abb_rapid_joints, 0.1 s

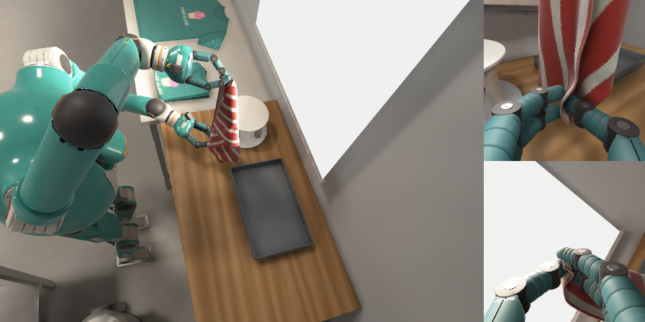R joints 154 34 -106 107 68 -94 -102, 492 -18 491, 93 -33 -17, -34 -55 -77, 0, tips 0 -1 144, 12 0 146, -12 5 147. L joints 19 25 -27 125 -161 45 -80, 475 32 101, 75 -60 -27, -62 -78 0, 0, tips 0 7 146, 12 -7 147, -12 -9 147. Torso joints 482. Base. Camera 334 -547 1059, 21 44 -87, 96 -25 11
T_ROB_R: MoveAbsJ [154.2,34.1,-105.5,106.8,68.5,-93.8,-102.5], vmax, fine, tool0;
T_ROB_R: g_MoveTo 0.0;
T_ROB_R: Set_thumb [0.0,-1.3,144.5];
T_ROB_R: Set_index [11.5,0.3,146.4];
T_ROB_R: Set_middle [-11.5,5.0,146.6];
T_ROB_L: MoveAbsJ [18.5,25.5,-27.0,124.8,-160.5,44.5,-79.5], vmax, fine, tool0;
T_ROB_L: g_MoveTo 0.0;
T_ROB_L: Set_thumb [0.0,7.5,145.8];
T_ROB_L: Set_index [11.5,-7.2,147.0];
T_ROB_L: Set_middle [-11.5,-8.9,146.7];
Set_torso [481.6];
Set_base [0.0,0.0,0.0];

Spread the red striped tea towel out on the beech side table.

T_ROB_R: MoveAbsJ [154.2,34.0,-105.6,106.8,68.5,-93.8,-102.5], vmax, fine, tool0;
T_ROB_R: Set_thumb [0.0,24.5,126.7];
T_ROB_R: Set_index [11.5,-21.7,132.6];
T_ROB_R: Set_middle [-11.5,-17.4,133.4];
T_ROB_L: MoveAbsJ [18.3,25.3,-27.0,125.0,-160.8,44.6,-79.5], vmax, fine, tool0;
T_ROB_L: g_MoveTo 0.3;
T_ROB_L: Set_thumb [0.0,2.0,145.8];
T_ROB_L: Set_index [11.5,-1.2,147.0];
T_ROB_L: Set_middle [-11.5,-3.4,146.7];
Set_base [0.2,0.0,0.0];
